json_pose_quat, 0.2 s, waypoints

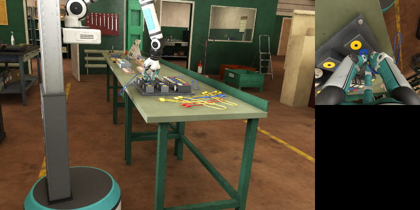R 488 -39 960, -5 39 -92, 14 92 38, 10, tips 0 -10 146, 13 -4 147, 8 9 147, -7 14 149, -15 -3 148. Base. Camera -197 -1622 1259, 42 87 -26, 91 -42 4
{"arm": {"position": [0.488, -0.039, 0.960], "rotation": [0.040, -0.061, -0.978, -0.197], "gripper": 0.010, "thumb": [0.000, -0.010, 0.146], "index": [0.013, -0.004, 0.147], "middle": [0.008, 0.009, 0.147], "ring": [-0.007, 0.014, 0.149], "little": [-0.015, -0.003, 0.148]}, "base": [0.000, 0.000, 0.000]}

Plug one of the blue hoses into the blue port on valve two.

{"arm": {"position": [0.490, -0.040, 0.962], "rotation": [0.036, -0.062, -0.984, -0.165], "gripper": 0.024, "thumb": [0.000, -0.018, 0.147], "index": [0.017, -0.006, 0.147], "middle": [0.013, 0.018, 0.145], "ring": [-0.012, 0.015, 0.145], "little": [-0.017, -0.006, 0.146]}}
